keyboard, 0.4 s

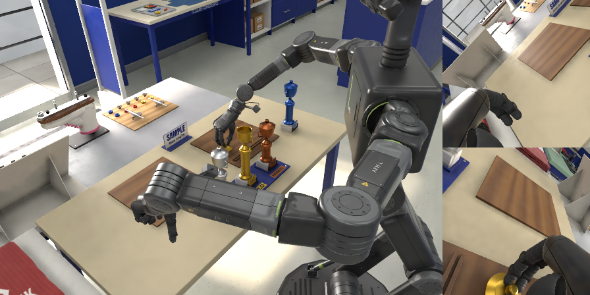R -33 881 1280, -6 100 -4, -81 -7 -58, 8, tips 15 34 125, 24 57 125, 6 57 125, -10 41 58, -21 40 52. L -167 630 594, 0 100 -1, 58 -1 -82, 65, tips 15 -7 124, 24 -87 126, 6 -87 125, -10 -40 66, -21 -39 60. Base. Camera 926, -3 58 82, 100 6 0

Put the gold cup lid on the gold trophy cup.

R> r77 x8 thumb 0 1 -1 ring -1 1 -2 little 0 1 -1
